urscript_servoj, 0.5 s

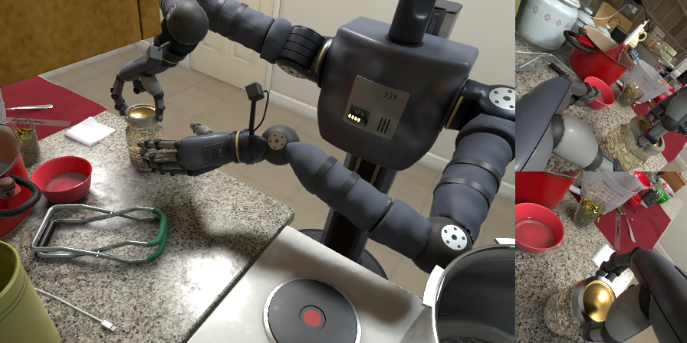R joints 133 68 -115 120 76 -111 111, 444 -394 138, 0 0 -100, 35 -94 0, 64, tips 16 7 125, 24 85 125, 6 87 126, -10 43 56, -22 41 51. L joints 72 3 -78 98 27 -38 126, 466 -288 133, -19 -94 -29, -98 20 1, 96, tips 15 12 123, 21 -106 124, 4 -106 125, -13 -107 122, -28 -104 102. Torso joints 619. Camera 887 157 559, -67 -38 -64, -56 83 9
servoj([2.3172, 1.1860, -2.0123, 2.1029, 1.3273, -1.9447, 1.9392]) # right
rq_move(85) # right
set_thumb([0.016, 0.007, 0.125]) # right
set_index([0.024, 0.085, 0.125]) # right
set_middle([0.006, 0.087, 0.126]) # right
set_ring([-0.010, 0.043, 0.056]) # right
set_little([-0.022, 0.041, 0.051]) # right
servoj([1.2606, 0.0538, -1.3537, 1.7066, 0.4766, -0.6678, 2.2022]) # left
rq_move(0) # left
set_thumb([0.015, 0.012, 0.123]) # left
set_index([0.021, -0.106, 0.124]) # left
set_middle([0.004, -0.106, 0.125]) # left
set_ring([-0.013, -0.107, 0.122]) # left
set_little([-0.028, -0.104, 0.102]) # left
set_torso([0.619])

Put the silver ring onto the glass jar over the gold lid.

servoj([2.3116, 1.1882, -2.0143, 2.1065, 1.3234, -1.9403, 1.9430]) # right
rq_move(125) # right
set_thumb([0.016, 0.035, 0.121]) # right
set_index([0.021, 0.071, 0.124]) # right
set_middle([0.007, 0.073, 0.124]) # right
set_little([-0.021, 0.041, 0.052]) # right
servoj([1.1399, 0.0624, -1.3431, 1.6958, 0.3338, -0.5723, 2.2466]) # left
